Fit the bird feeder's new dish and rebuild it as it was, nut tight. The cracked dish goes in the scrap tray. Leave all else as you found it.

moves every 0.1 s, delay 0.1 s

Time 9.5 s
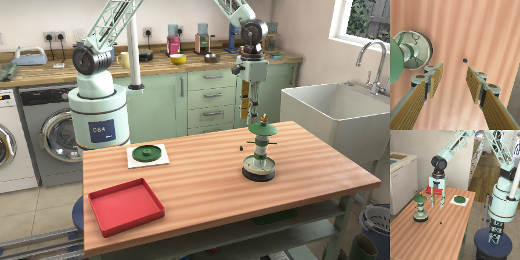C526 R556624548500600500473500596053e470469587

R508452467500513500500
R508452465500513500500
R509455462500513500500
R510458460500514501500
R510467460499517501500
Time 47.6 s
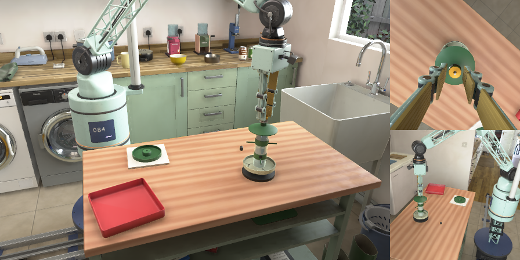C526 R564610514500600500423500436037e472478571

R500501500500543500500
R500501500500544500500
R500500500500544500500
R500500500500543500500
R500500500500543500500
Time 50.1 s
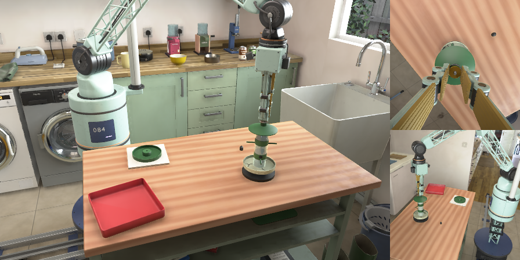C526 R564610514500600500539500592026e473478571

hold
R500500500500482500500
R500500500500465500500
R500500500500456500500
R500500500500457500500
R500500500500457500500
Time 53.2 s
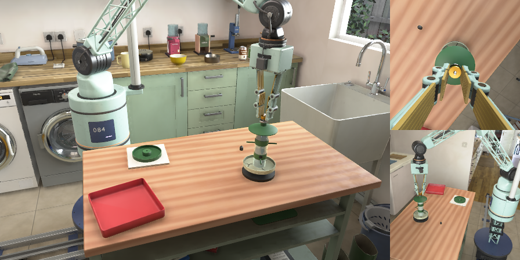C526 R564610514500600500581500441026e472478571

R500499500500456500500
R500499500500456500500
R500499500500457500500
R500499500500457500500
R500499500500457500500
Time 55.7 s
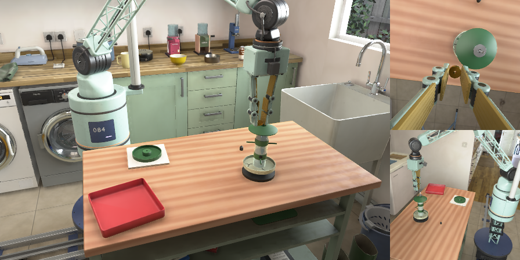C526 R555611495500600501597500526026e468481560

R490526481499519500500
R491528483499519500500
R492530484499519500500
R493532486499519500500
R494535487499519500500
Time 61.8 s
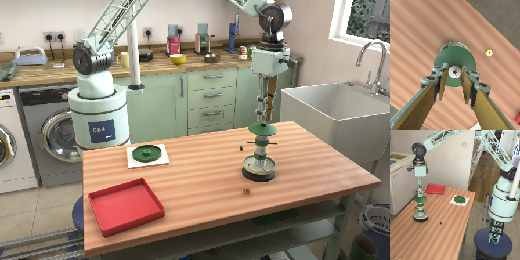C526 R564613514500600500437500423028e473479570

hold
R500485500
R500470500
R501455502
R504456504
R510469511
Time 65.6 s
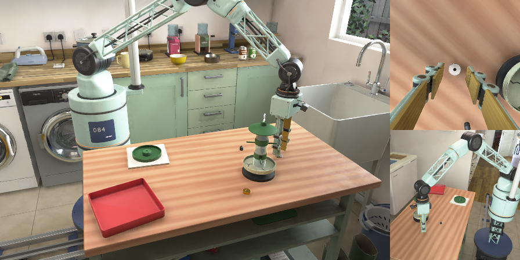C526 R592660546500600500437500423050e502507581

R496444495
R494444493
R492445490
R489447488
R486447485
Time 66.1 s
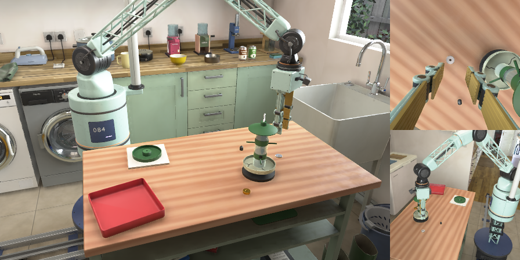C526 R589631541501600500437500423050e492492583

R484449482
R481452478
R478454475
R475458472
R474462469
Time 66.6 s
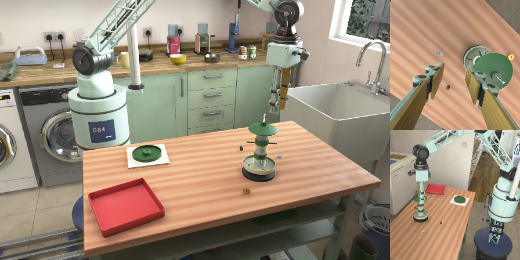C526 R578606530501600500437500423050e479480579

R472471467
R471483467
R475506473
R482526479
R490539488
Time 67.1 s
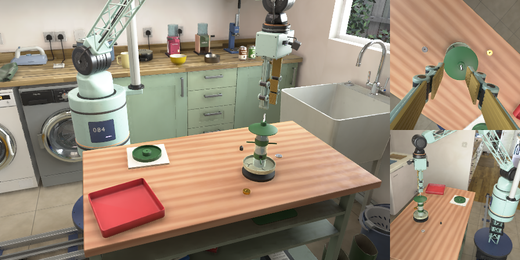C526 R566603515501600501437501423050e471476572

R495539494
R498531499
R500521500
R500509500
R500503501
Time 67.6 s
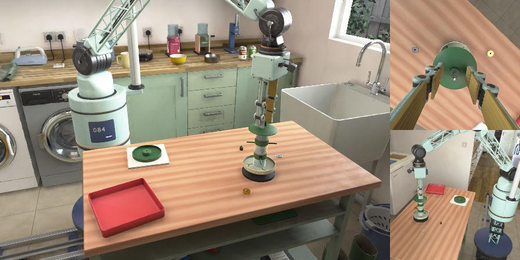C526 R564617514500600500437500423050e474481570

hold
R500500500500500500465
hold
hold
hold
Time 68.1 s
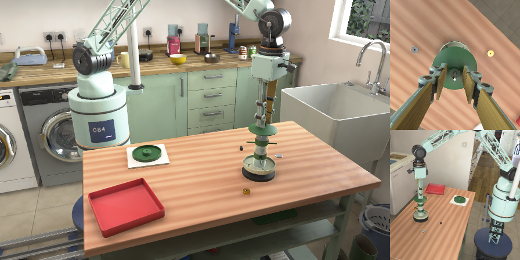C526 R564617514500600500437500423021e474480570

hold
hold
hold
R500500500500500500490
hold
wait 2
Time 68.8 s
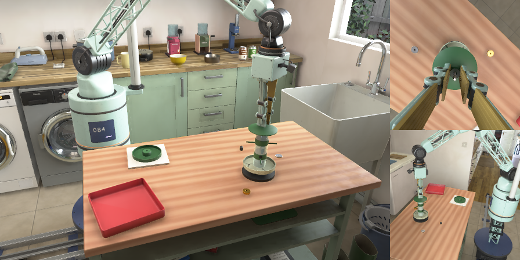C526 R564617514500600500437500423020e474480570

hold
R500487500
R500472500
R500456501
R501451500
R503451500
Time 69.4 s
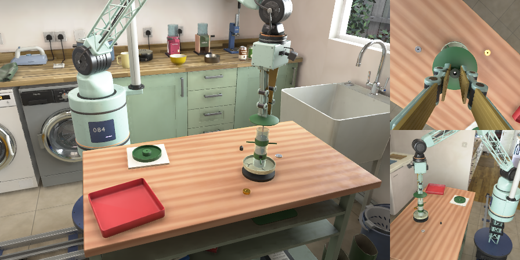C526 R565602514500600500437500423020e470475572

R508456501
R520474503
R532493505
R543515506
R546528506
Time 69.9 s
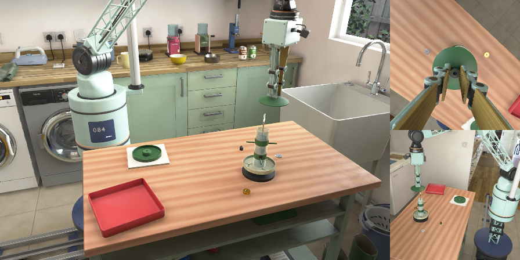C526 R576591516499600500437500423020e477481573

R544540505
R537547505
R529552504
R523555503
R518557502
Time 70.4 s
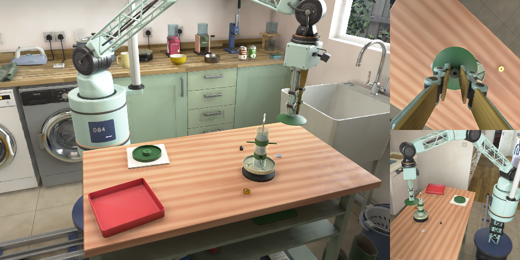C526 R593614518498600500437499423020e493501571

R514558501
R510559501
R507559501
R505560501
R503558501
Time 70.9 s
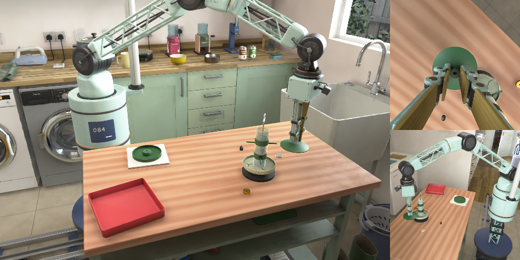C526 R599643519499600500437500423020e501515568

R502552500
R501542500
R499531500
R499520500
R499510500
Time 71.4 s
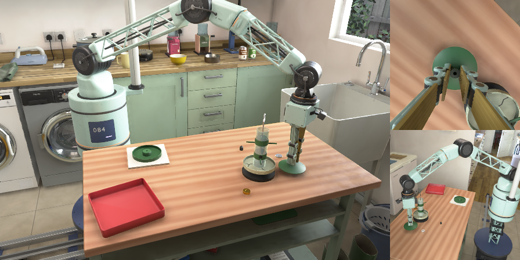C526 R599663519499600500437500423020e505524566

hold
hold
R500500500500500500521
hold
hold
hold
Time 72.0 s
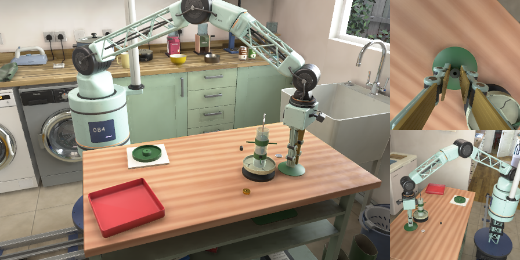C526 R599663519500600500437500423034e505525566

hold
hold
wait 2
R500486500
R499471499
R497454494
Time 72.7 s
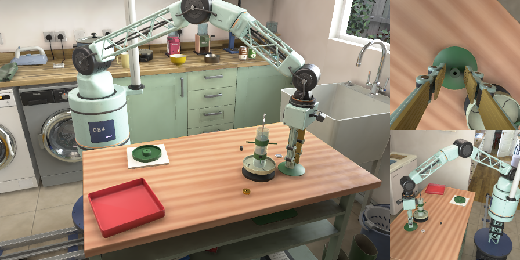C526 R599660519500600500437500423042e504522567

R493450486
R486453475
R480459466501500500534
R473470462
R466477465
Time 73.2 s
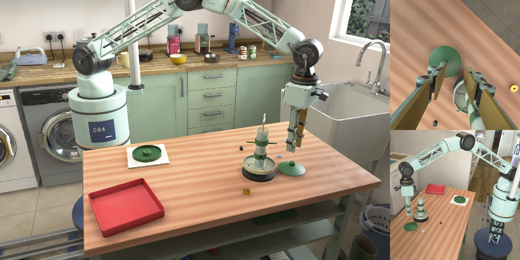C526 R593637508501600500437500422043e495510562

R460480483
R457480503
R456481524
R460489532
R469504530
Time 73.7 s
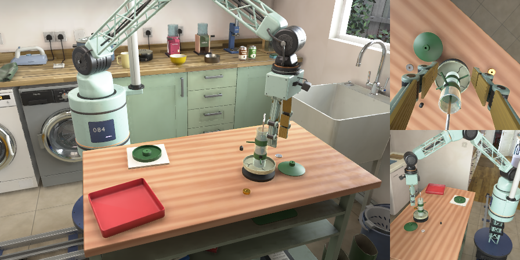C526 R572628507502600500437501423076e480489565

R480516521
R491523510
R497520504
R500511501
hold
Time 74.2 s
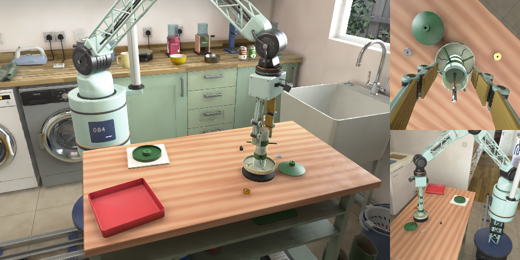C526 R564635514501600500437500423076e479487566

hold
R500500500500500500468
hold
hold
hold
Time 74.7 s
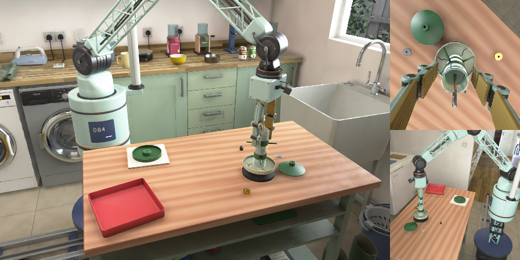C526 R564635514500600500437500423072e480488566

hold
hold
hold
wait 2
R500500500500500500490
hold
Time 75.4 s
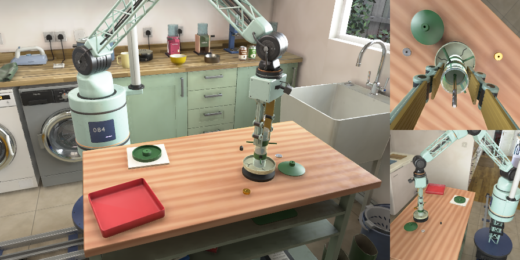C526 R564635514500600500437500423049e480488566

hold
hold
hold
R500486500
R500471500
R500455500
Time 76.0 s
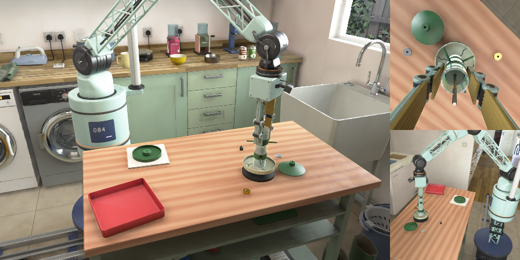C526 R564630514501600500437500423049e478485567

R500451500
R500449500
R500448500
R500450500
R498455502
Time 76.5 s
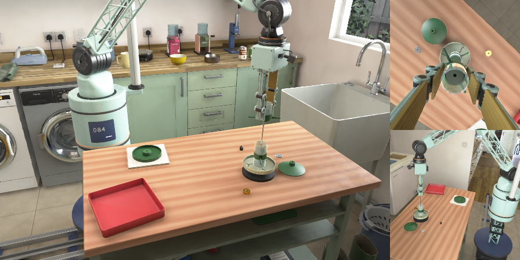C526 R564604514501600500437500423049e470476572

R489470510
R479487519
R469507528
R464519532
R464530532
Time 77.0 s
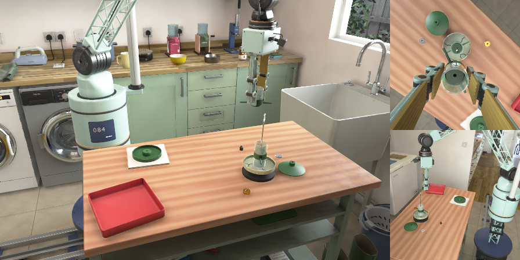C526 R553600524501600499437500422049e460464580

R467537529
R473544523501500502500
R479550518
R485554514
R488556511
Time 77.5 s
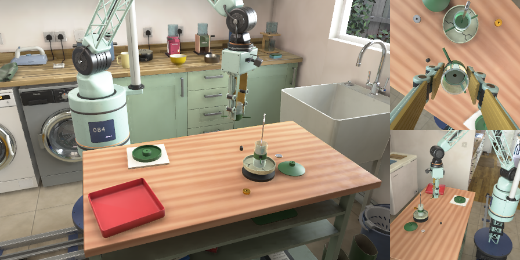C526 R540623535500600500437500423049e461464581

R491557508
R493557506
R496557504
R498555503
R498549502
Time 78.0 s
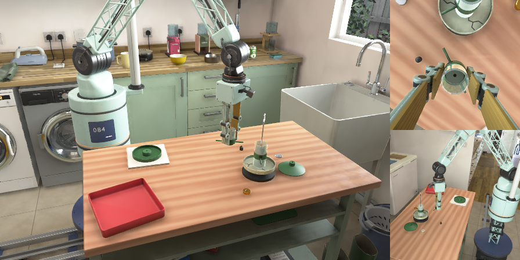C526 R537653538499600500437500422049e473476575

R499541501
R499529500
R500520500
R500510500
hold
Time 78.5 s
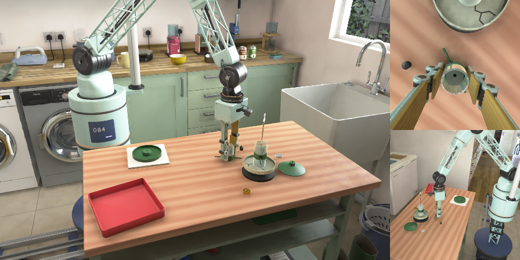C526 R536667538500600500437500422049e479485571

hold
R500500500500500500521
hold
hold
hold
hold
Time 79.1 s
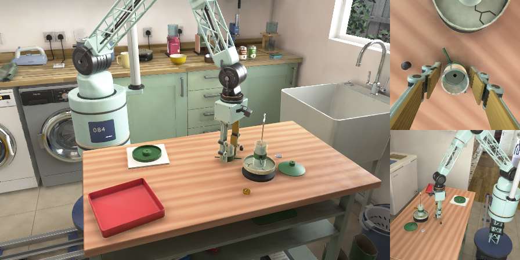C526 R536667538500600500437500422070e479485571

hold
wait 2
R500486500501501501500
R501470500503503501500
R503454499506507502500
R507448498508510503500
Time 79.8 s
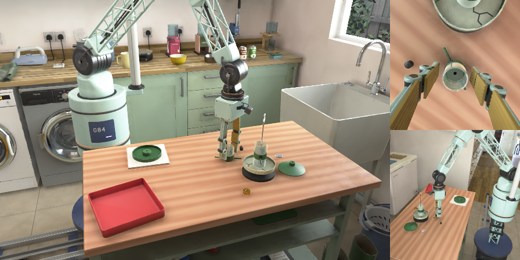C526 R536659539499600502435501424070e475479572

R515447495511513505500
R522450494512515505506
R532464490513515505500
R539476487513515505500
R544486478514516505500
